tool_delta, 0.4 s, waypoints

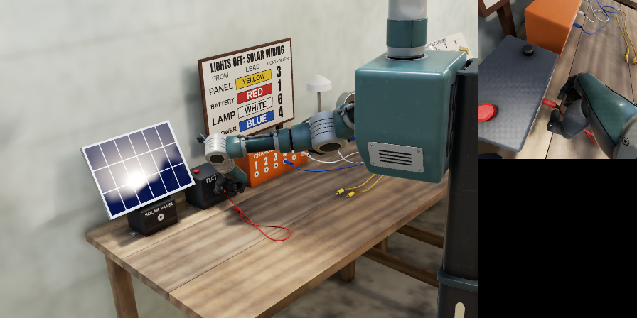R -100 726 1518, -34 93 15, 76 18 62, 12, tips 18 27 106, 17 66 108, 6 43 74, -10 41 65, -22 39 60. Base. Camera 770, -3 37 93, 100 8 0

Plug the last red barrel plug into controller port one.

R452491467490500496499t500500500i500500500m500500499r500499501l500500500 B500500500
